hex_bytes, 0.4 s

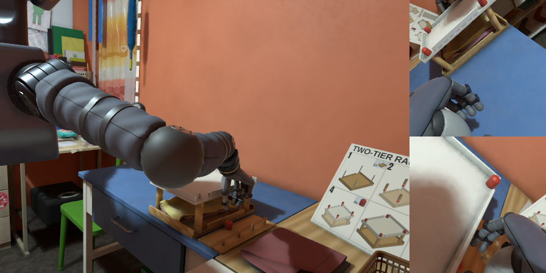R 104 345 818, -2 100 2, 65 0 76, 34, tips 14 23 124, 24 71 125, 6 71 125, -10 40 66, -21 39 60. L -223 335 1213, 0 100 0, -71 0 70, 36, tips 15 -22 124, 21 -72 125, 4 -72 125, -12 -73 122, -27 -74 109. Base. Camera 432, 1 18 98, 100 -7 0

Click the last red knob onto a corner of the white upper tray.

8098069CF7FD810854A65800800800800800800800800800800800800800800800800800800800800800A1E800800800800800800800800800800800800800800800800800800
